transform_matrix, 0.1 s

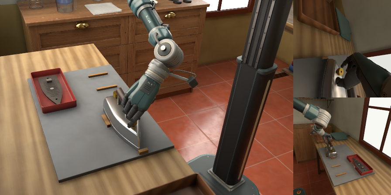R 519 20 96, 20 -31 -93, 85 52 0, 21, tips 15 22 124, 15 72 126, 7 44 74, -10 40 66, -22 39 59. Base. Camera 946 622 669, -51 -66 -55, -81 59 5
matrix: -0.483 0.854 0.195 0.519 0.794 0.521 -0.313 0.020 -0.369 0.004 -0.929 0.096; gripper: 0.021; thumb: 0.015 0.022 0.124; index: 0.015 0.072 0.126; middle: 0.007 0.044 0.074; ring: -0.010 0.040 0.066; little: -0.022 0.039 0.059
base: 0.000 0.000 0.000

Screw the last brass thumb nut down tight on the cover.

matrix: -0.471 0.861 0.192 0.520 0.799 0.508 -0.322 0.020 -0.375 0.002 -0.927 0.094; gripper: 0.016; thumb: 0.015 0.027 0.124; index: 0.015 0.066 0.126
